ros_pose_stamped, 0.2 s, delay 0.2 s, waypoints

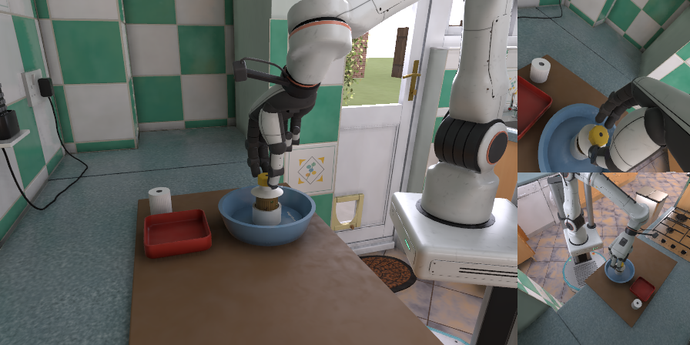R 498 182 130, 2 2 -100, 46 -89 -1, 43, tips 21 34 177, 34 98 178, 9 99 178, -14 57 93, -30 56 83. Base. Camera 417 819 375, 14 -92 -36, -99 -15 0
pose: {position: {x: 0.4982, y: 0.1817, z: 0.1302}, orientation: {x: -0.972, y: -0.234, z: -0.013, w: 0.007}}
gripper: {position: 0.0429}
thumb: {thumb_x: 0.0209, thumb_y: 0.0343, thumb_z: 0.1766}
index: {index_x: 0.0342, index_y: 0.0981, index_z: 0.1778}
middle: {middle_x: 0.0093, middle_y: 0.0989, middle_z: 0.1778}
ring: {ring_x: -0.0143, ring_y: 0.0574, ring_z: 0.0933}
little: {little_x: -0.0304, little_y: 0.0561, little_z: 0.0832}
base: {forward: 0.0000, left: 0.0000, turn_left: 0.000}

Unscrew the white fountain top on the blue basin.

pose: {position: {x: 0.4981, y: 0.1819, z: 0.1293}, orientation: {x: -1.000, y: -0.026, z: -0.005, w: 0.002}}
gripper: {position: 0.0432}
thumb: {thumb_x: 0.0210, thumb_y: 0.0344, thumb_z: 0.1766}
middle: {middle_x: 0.0093, middle_y: 0.0990, middle_z: 0.1778}
ring: {ring_x: -0.0144, ring_y: 0.0574, ring_z: 0.0933}
little: {little_x: -0.0297, little_y: 0.0557, little_z: 0.0843}
base: {forward: -0.0001, left: -0.0005, turn_left: 0.000}
